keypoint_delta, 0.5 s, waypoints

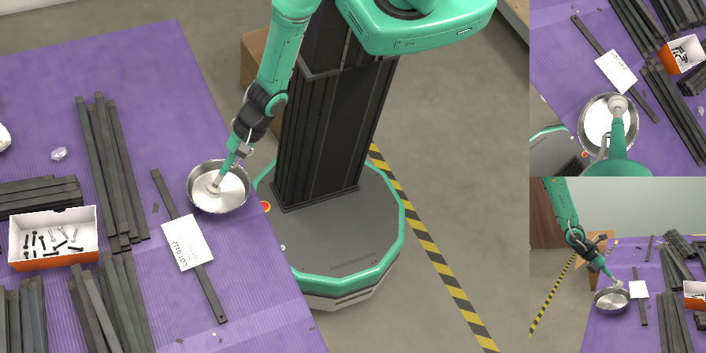R -42 1210 771, -41 86 -31, -91 -36 19, 40. Camera 1286, 5 83 56, 100 -6 0

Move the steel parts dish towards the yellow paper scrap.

R530516547489497499492495507
